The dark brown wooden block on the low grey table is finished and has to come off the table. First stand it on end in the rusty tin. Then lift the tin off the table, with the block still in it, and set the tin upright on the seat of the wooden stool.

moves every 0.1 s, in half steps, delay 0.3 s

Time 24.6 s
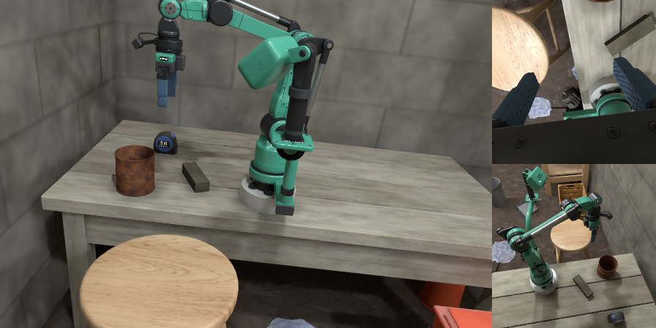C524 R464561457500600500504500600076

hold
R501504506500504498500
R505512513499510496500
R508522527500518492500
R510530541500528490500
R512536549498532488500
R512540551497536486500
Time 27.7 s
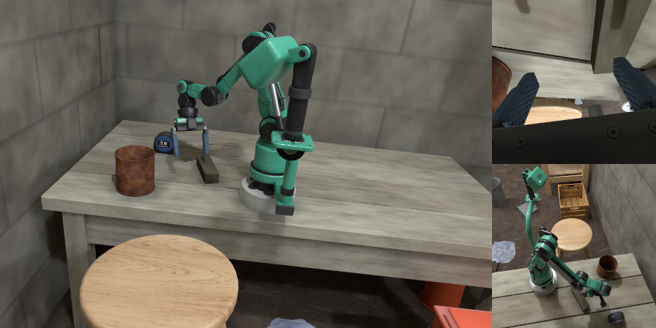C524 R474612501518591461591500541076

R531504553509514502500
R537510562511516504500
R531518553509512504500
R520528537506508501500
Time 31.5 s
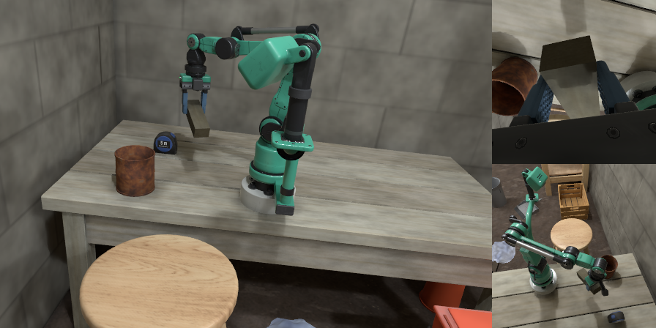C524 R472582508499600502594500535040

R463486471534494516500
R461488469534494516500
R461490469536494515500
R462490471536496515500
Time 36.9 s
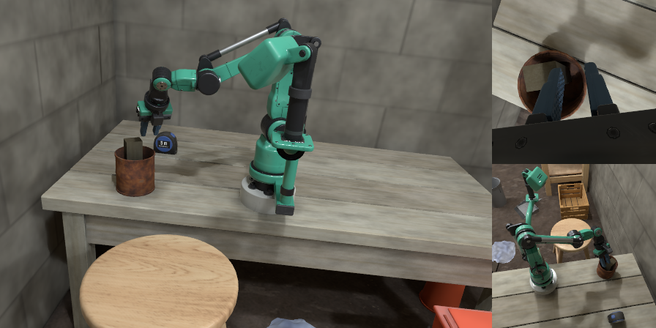C524 R449591484476587543587500549021

hold
hold
R500516500
R500534500
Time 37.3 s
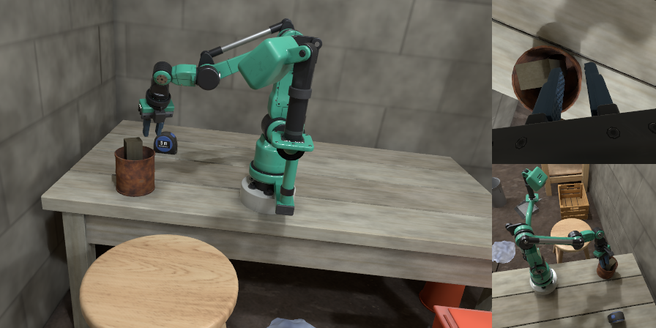C524 R450592484479591536587500549021

R500546500
R500554500
R502554500
R502546500
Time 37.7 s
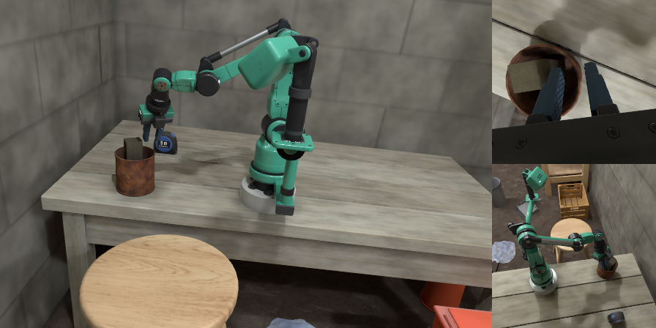C524 R450596484479591537587500549021

R500536500
R500524500
R500514500
hold
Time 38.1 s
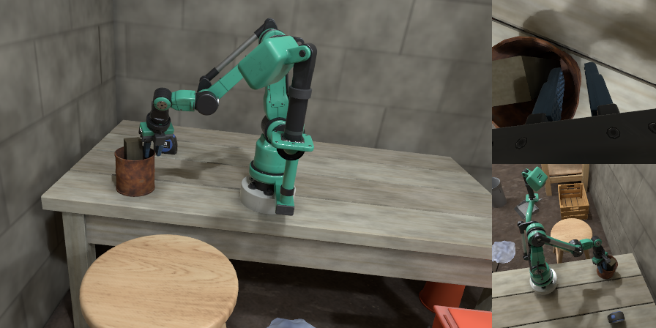C524 R450607484479591537587500549021

R500500500
R500498500500500500479
hold
R500500500
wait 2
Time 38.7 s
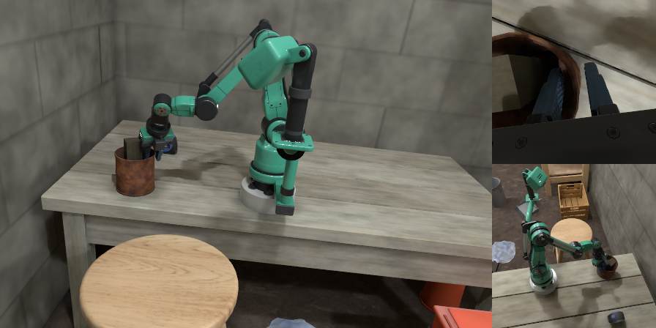C524 R450610484479591537587500549021

hold
R500498500
R500490500
R500478500
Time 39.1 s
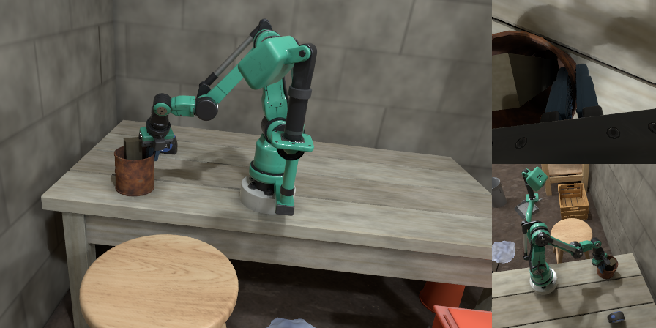C524 R450610484480591537587500549005

R500468500
R500460500
R500462500
R500470500
R500484500
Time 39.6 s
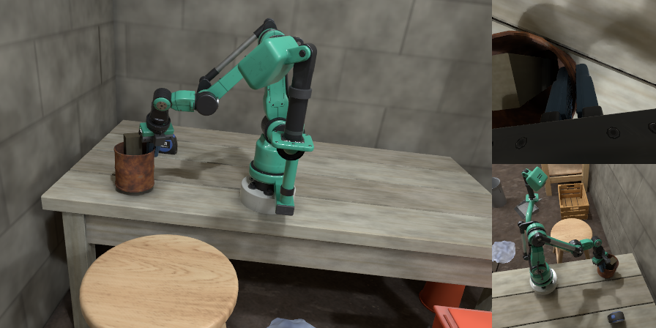C524 R450605484480591537587500549005

hold
hold
hold
R502500487500496502500
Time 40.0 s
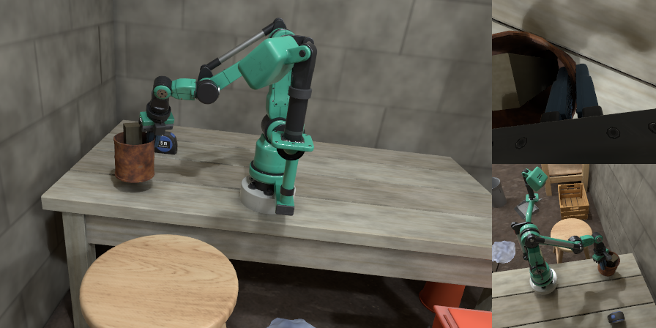C524 R450599484480591537587500549005

R507500474500490502500
R512500459500484500500
R517500443500478500500
R523498422500472500500
R526498409498466500500
